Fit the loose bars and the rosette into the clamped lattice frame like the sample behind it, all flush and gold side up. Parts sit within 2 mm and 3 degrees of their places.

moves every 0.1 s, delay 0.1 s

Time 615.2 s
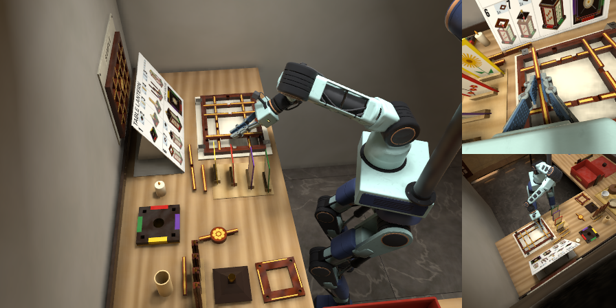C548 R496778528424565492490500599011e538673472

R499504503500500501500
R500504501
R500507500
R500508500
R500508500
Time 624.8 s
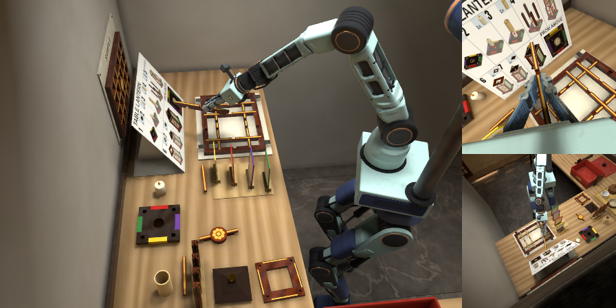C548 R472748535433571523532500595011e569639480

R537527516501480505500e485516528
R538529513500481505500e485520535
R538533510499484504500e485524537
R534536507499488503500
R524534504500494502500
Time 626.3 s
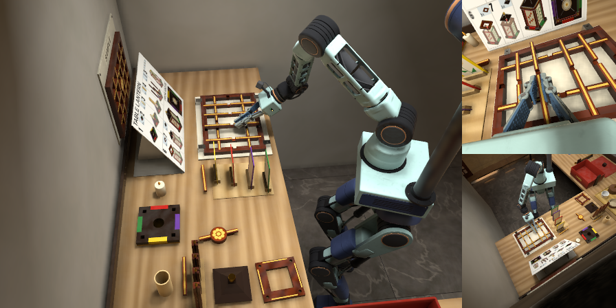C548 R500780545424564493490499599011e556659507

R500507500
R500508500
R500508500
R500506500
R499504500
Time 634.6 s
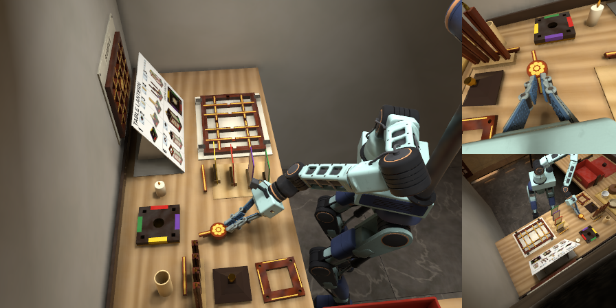C548 R492780423426564479473500596011e591674395

R497457537501502498500e499455535
R497462545501501498500e494460538
R498466549500501498500e492464540
R499470551500502498500e492469540
R499472553500503498500e494473539
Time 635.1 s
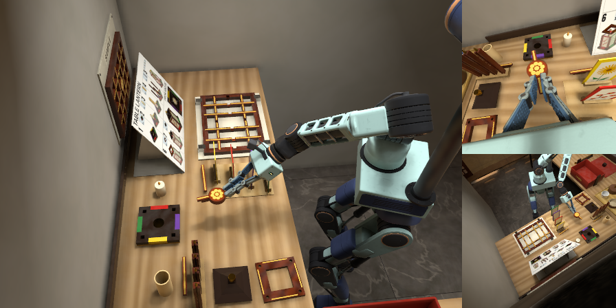C548 R491755445428567481475500597011e590649415

R501475553500503499500
R504478555501503499500
R507481555501503499500e495486531
R509484557500503500500e491490528
R511491557500503500500e484496526
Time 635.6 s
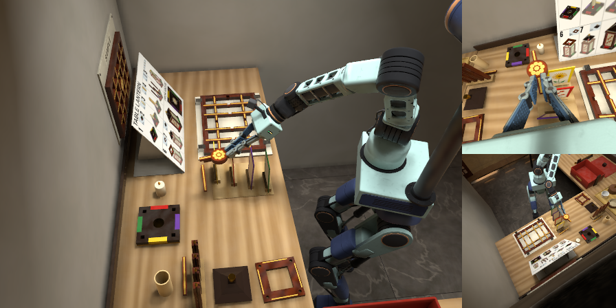C548 R493742476429569486480500598011e587637436

R512498557500503501500e476502526
R511506557500503501500e467508527
R510512558500503502500e460514530
R507516557500503502500e456520534
R506519556500503502500e456524538
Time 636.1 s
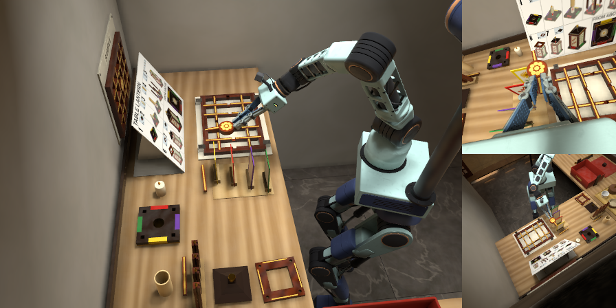C548 R499741505427568488484500599011e572639451

R505522555500503502500e459528542
R505525555500503502500e463532546
R505529554500502502500e468535549
R504531551501502502500e474537549
R503534546e479537545
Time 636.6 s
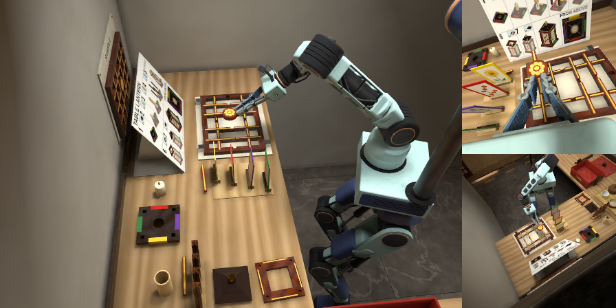C548 R502753535425565491488500599011e550656476

R502537540e483538542
R502535528500501500500e488534532
R501530516e492527520
R501522507
R500514502
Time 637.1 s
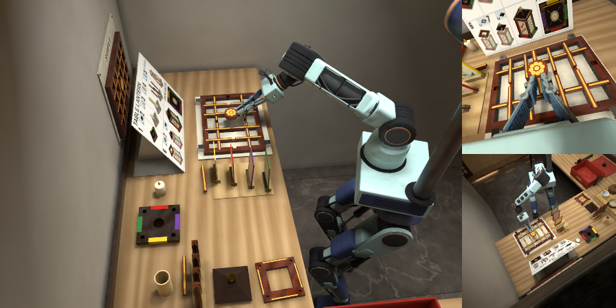C548 R503774557423564491489500599011e541675496

R500506500
hold
hold
hold
hold
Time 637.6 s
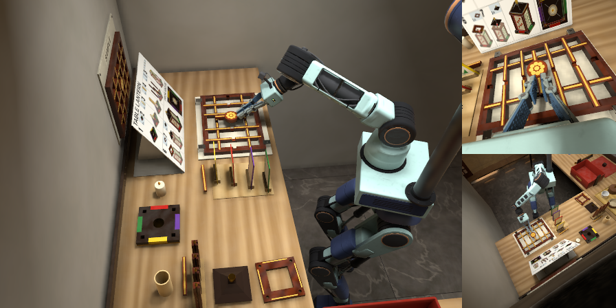C548 R503778557424564492490500599011e541677498

R500504499
R500508498
R500509499
R501509500
R500508500
R499506500
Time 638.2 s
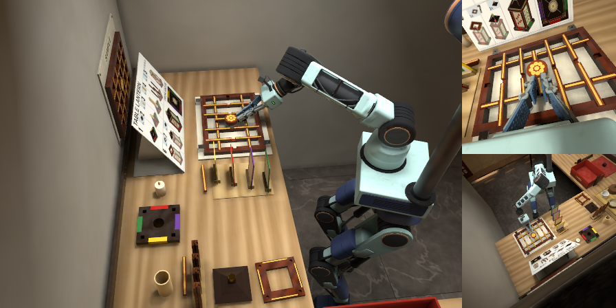C548 R503781557424564492490500599011e540679499

R499504500
R499503500
R501502500
R503502500
R502503500
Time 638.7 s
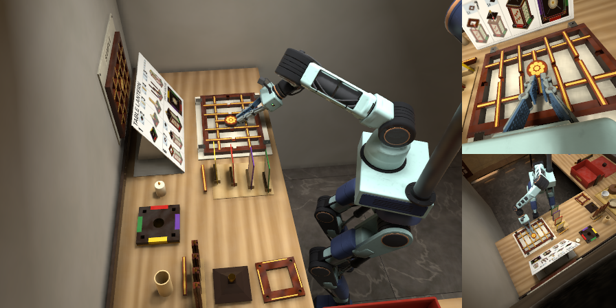C548 R502783557423564492490500599011e540681499

R500505500500500499500e497505498
R499506500
hold
R499504500
R499503500
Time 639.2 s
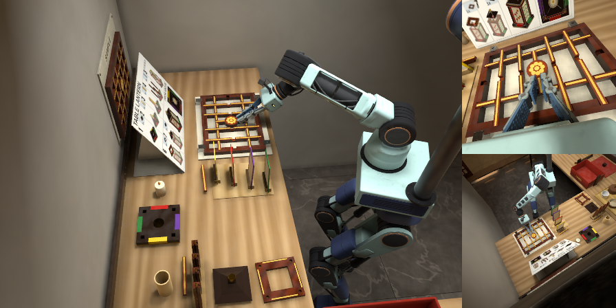C548 R503784557423564492489499599011e539682499

R499502500
hold
hold
R500500500500500500500
hold
hold
hold
R500500500500500500515
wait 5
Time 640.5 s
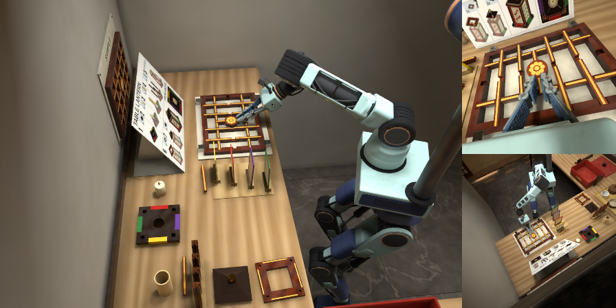C548 R503784557424564492490499599011e539681499

hold
hold
hold
hold
R500493500500500500497
R499484499500501500500
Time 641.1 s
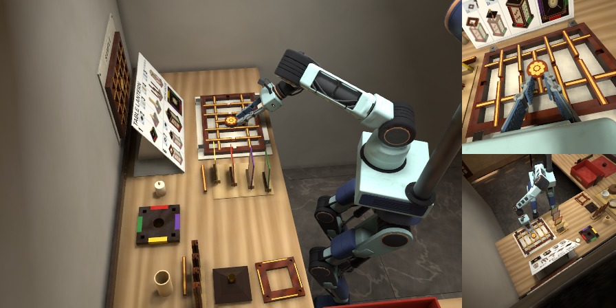C548 R503784557424564492490499599026e539681499

R494470497500503499500e505477482
R487460493500505499500e508468471
R475460484500510499500e510464457
R465467477500515499500e511466445
R459476471500517500500e512473439
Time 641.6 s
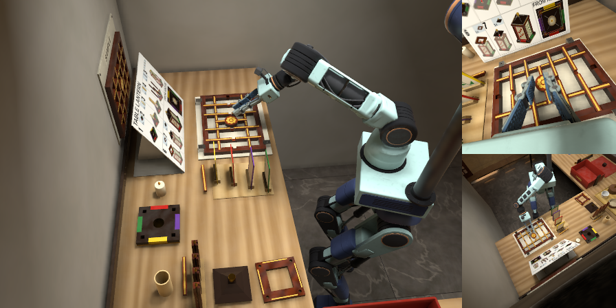C548 R497768553424565499499500600023e543667486

R458483467500519500500e514480439
R461489466501520500500e515486441
R462492464501521500500e515492444
R465496462500521500500e514499449
R467497461500521500500
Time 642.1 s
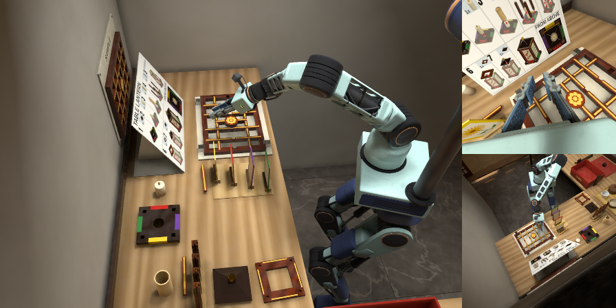C548 R475758535429565526535500594023e550657455

R469499460501521500500
R471501460501520500500
R474503460501520500500
R475503459501521500500e496512489
R477504457501521500500e491512500
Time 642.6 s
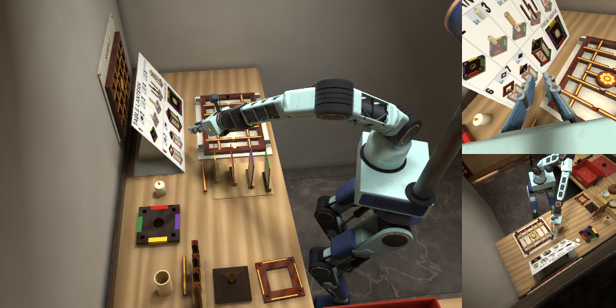C548 R458757513444565552568500574023e555661436

R480504457502520501500e485517504
R486507455502520501500e483524501
R493508454502520500500e481530501
R507511456501520500500e485530496
R521514460501520500500e490527492
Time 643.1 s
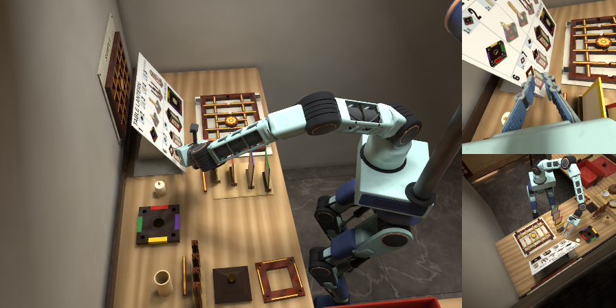C548 R449760487467563571591500542023e547672437

R533517469502517500500e497518489
R540520479502514500500e503509487
R535523488501509500500
R525524495
R513521499
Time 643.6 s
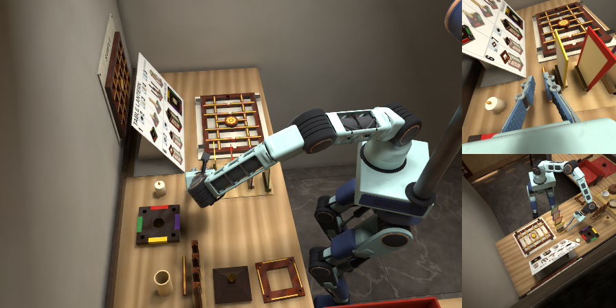C548 R465770472488561579599500514023e545681431

R505514500
hold
R500501500
hold
hold
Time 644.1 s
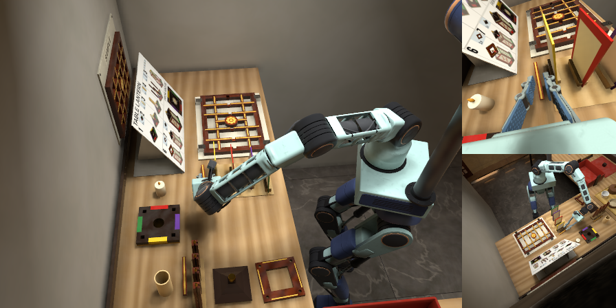C548 R469777472489561579599500514023e545683429

R496504501
R492508502
R494508501
R498506501
R500506500
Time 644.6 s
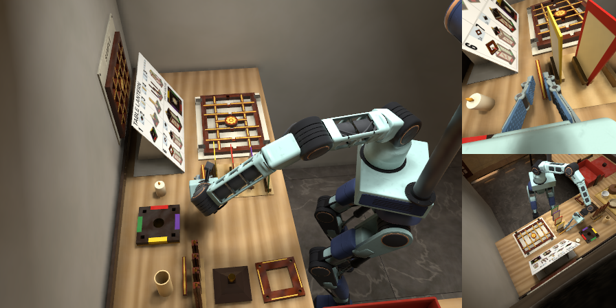C548 R466780472489561579599500514023e544686430

R500508500
R500509500
R500509500
R500509500e497503505
R500507500e496502507
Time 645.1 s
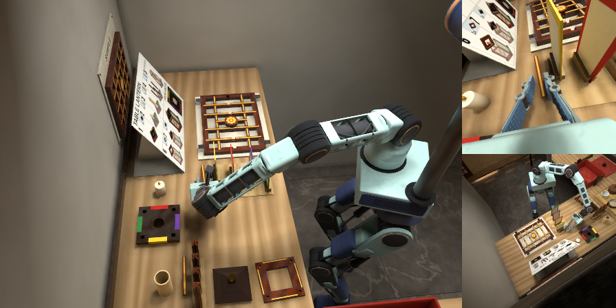C548 R466784472489561579599500514023e543689430

R500505500
hold
hold
R500500500500499500477
hold
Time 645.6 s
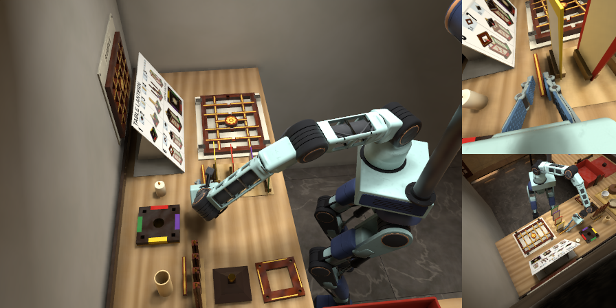C548 R466786472489561579599500514023e542690431

hold
hold
hold
hold
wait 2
R500492500
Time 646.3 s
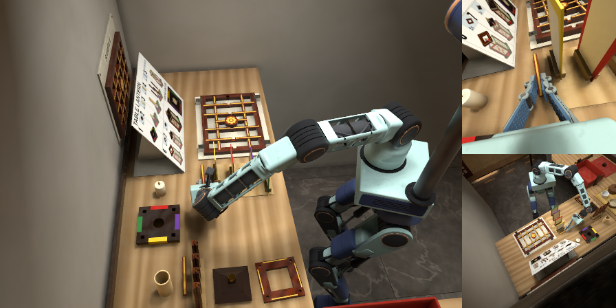C548 R466786472488561579599500515011e542690431

R498482500
R492472499
R485467500
R473468505499501500500
R466473512
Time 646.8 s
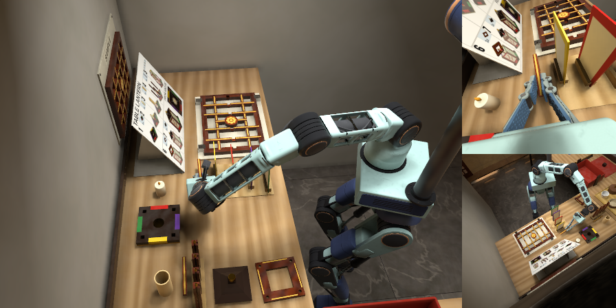C548 R463775472488561578599500515011e542685433

R473480527
R487484540500500500500
R500485550499500501500
R510488554e506469518
R517489557500501500500e508470517
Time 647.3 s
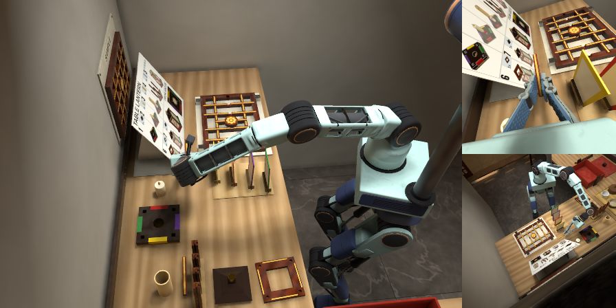C548 R453763489490562577599500513011e538683445

R521491556e508472519
R523494555e508475519
R525496555500501500500e507479518
R525498555
R525500555501501500500
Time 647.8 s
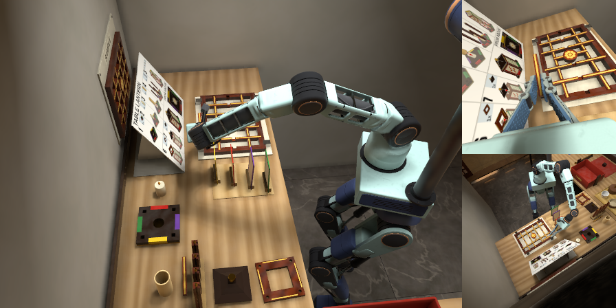C548 R464759520490563577599500512011e543668455

R526503555
R526506554501501500500
R526509553
R527514552
R526519548e493510512
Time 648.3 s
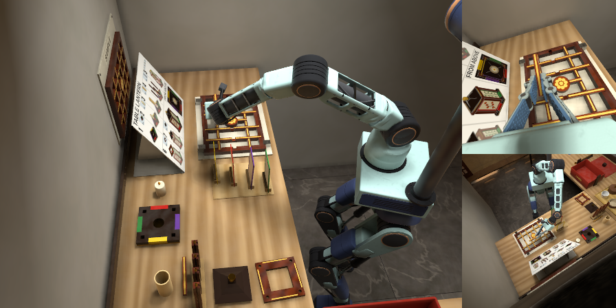C548 R478762550492561578599500511011e544663466

R522523543e490516509
R516525531e488520508
R511526519e489520504
R505520508e491517500
R501513502e494511499
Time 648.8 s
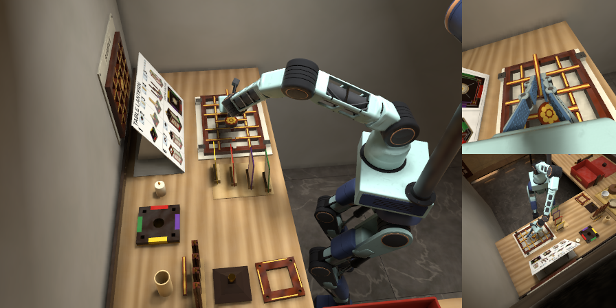C548 R488773570492562578599500511011e539672471

R499506499e497505500
R500502500e499502500
hold
hold
R501499501501500501500
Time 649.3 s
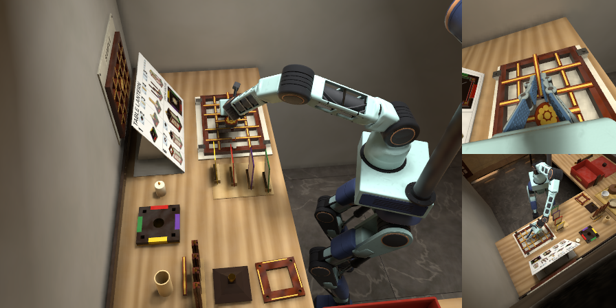C548 R489778571492561579599500511011e537675471

R501500502
R501502501501500501500
R500504501
R500506500
R499508500
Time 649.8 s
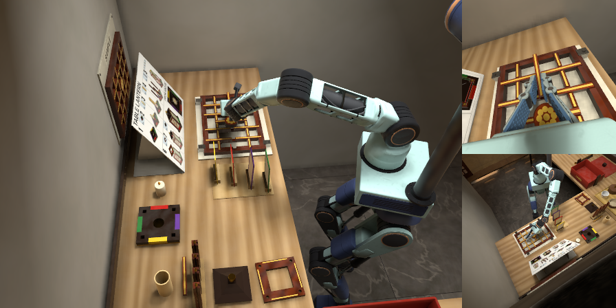C548 R489780572491560579599501511011e537677469

R500508500
R500507500
R500504501
R500502502
R500502500
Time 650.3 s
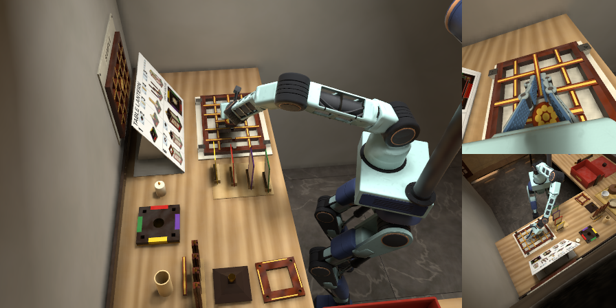C548 R489783572491560579599501511011e535680469

R501503498
R500504498
R500504500
R500505501
hold
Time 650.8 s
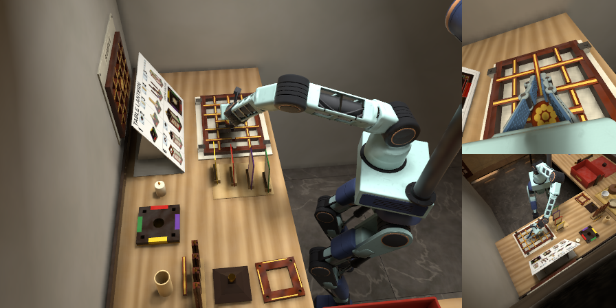C548 R489784572491560579599501511011e535681468

R500503501
R500501501
hold
hold
R500501500500500500519
hold
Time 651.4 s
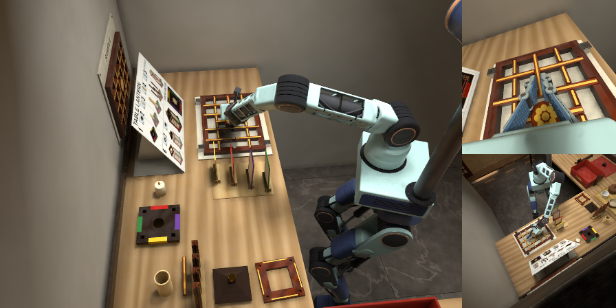C548 R489784572491560580599501511011e535681469

hold
hold
hold
hold
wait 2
R500493500500500500493
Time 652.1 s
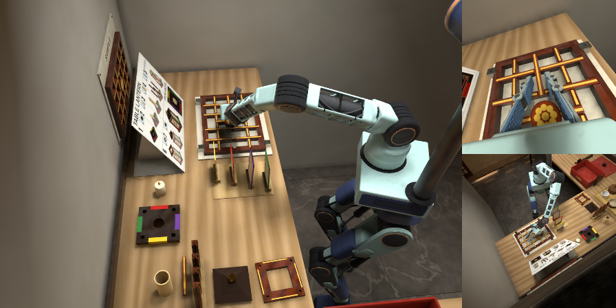C548 R489784572491560580599501511030e535681468

R500485500
R500477500
R500474500500500499500
R500479500
R499487500
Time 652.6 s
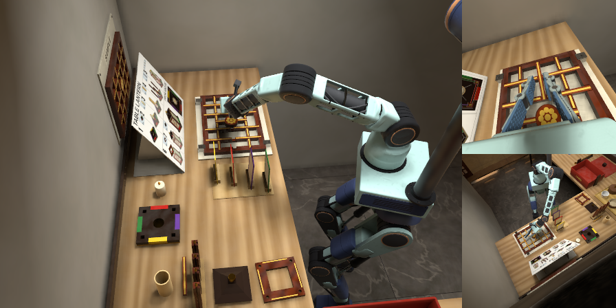C548 R489774572491560580599501511023e538673470

hold
R500498500
R500500500
hold
hold
B507497500
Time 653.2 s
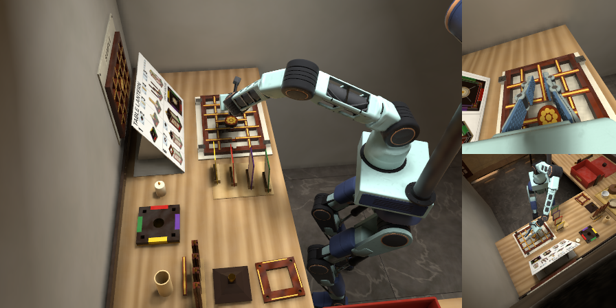C548 R489772572491560580599500511023e540670470

B518491500
B531484500
B541479501
B548475501
B552473501
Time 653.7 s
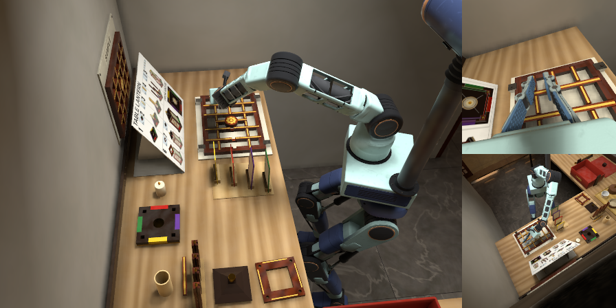C548 R477772583491560580599500511023e529671479

B553473500
B550475500
B543478501
B534483501
B522489500
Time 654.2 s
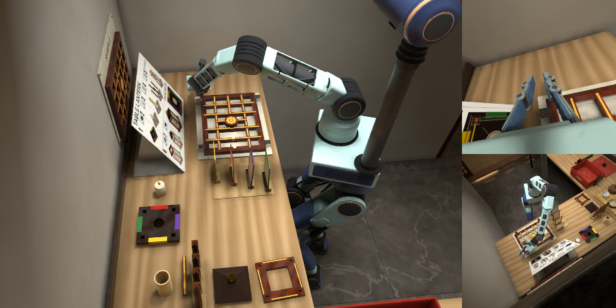C548 R454772602491560579599500511023e506671500

B510495500
hold
hold
hold
hold
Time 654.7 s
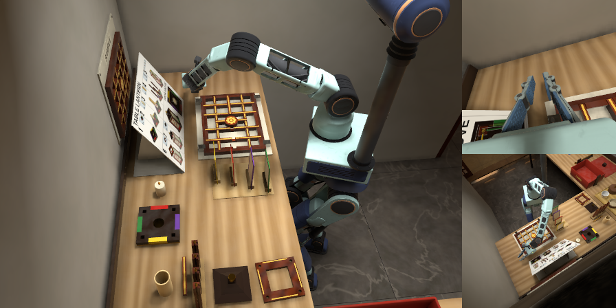C548 R451772605491560580599500511023e501670504

hold
R499495495500498500500
R497489488499495500500
R494483474497490500500
R491480462496485499500
R490479454496481499500
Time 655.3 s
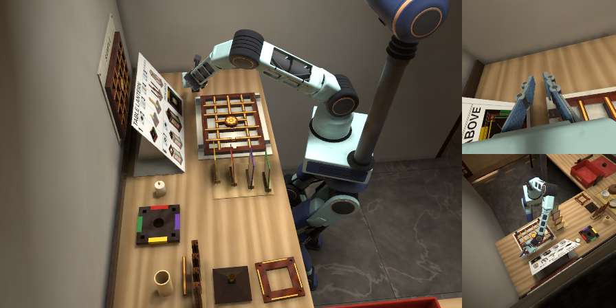C548 R449768599484562577598501520023e505665500

R489480451496479498500
R490483450496479498500
R491485452496478498500e519494453
R492486454497478498500e514510441
R492486455498478498500e515510451
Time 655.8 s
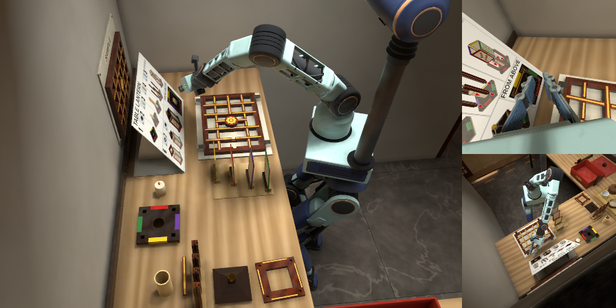C548 R444758573458568561583501556023e517654481

R492486454497476498500e518502468
R493487454497476497500e519493483
R494488454498475497500e519487492
R495490454499474498500
R496490455499473498500
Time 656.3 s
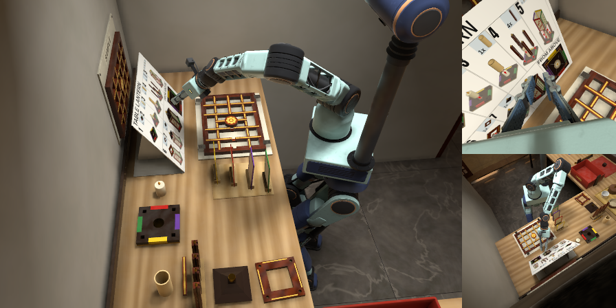C548 R440750547441573534550500587023e527653465

R498491455499473498500
R499492456499473498500
R499493455499472498500e508489509
R500495456499472498500e504493509
R501496456499472499500e502494509
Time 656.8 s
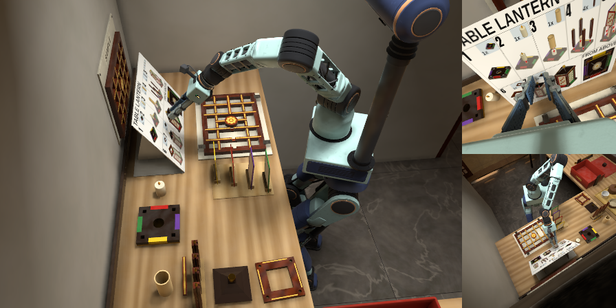C548 R439746522434575500500499600023e535645468

R502497457499472499500e499496508
R503498456499472499500e496499507
R503500456499473500500e494501505
R503501455499473501500e491504504
R503502454499472501500e489506502
